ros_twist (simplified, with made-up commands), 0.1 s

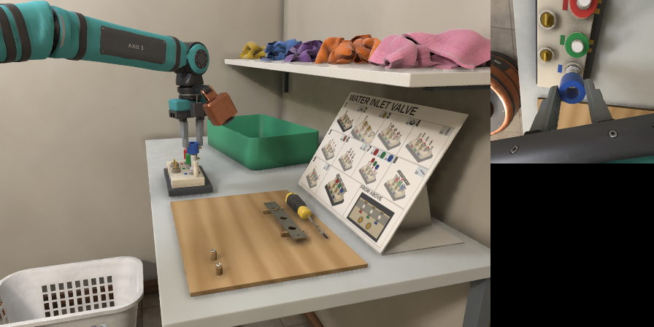R 778 255 136, 0 0 -100, 100 2 0, 33. Camera 322 -680 376, 54 80 -28, 83 -56 -1

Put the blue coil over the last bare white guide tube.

twist: {linear: {x: 0.001, y: -0.017, z: 0.000}, angular: {x: 0.00, y: 0.00, z: 0.00}}
gripper: {position: 0.000}
